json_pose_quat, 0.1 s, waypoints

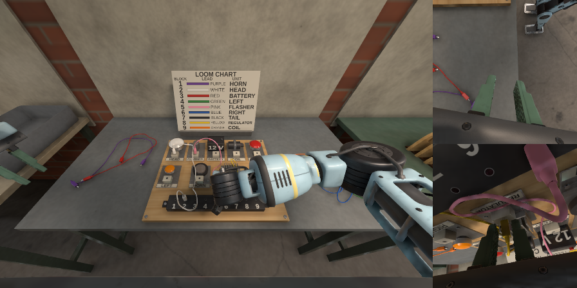R 483 -59 63, 61 -17 -78, 27 96 0, 21. L 389 468 233, -7 -29 -95, -96 26 -1, 28. Base. Head 0 45. Camera 183 0 543, 71 0 -70, 0 -100 0
{"right": {"position": [0.483, -0.059, 0.063], "rotation": [0.331, 0.128, 0.934, -0.046], "gripper": 0.021}, "left": {"position": [0.389, 0.468, 0.233], "rotation": [0.117, 0.600, -0.786, 0.095], "gripper": 0.028}, "base": [0.000, 0.000, 0.000], "head": [0.000, 0.778]}

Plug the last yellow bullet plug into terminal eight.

{"right": {"position": [0.473, -0.059, 0.093], "rotation": [0.327, 0.128, 0.935, -0.046]}, "head": [0.000, 0.767]}
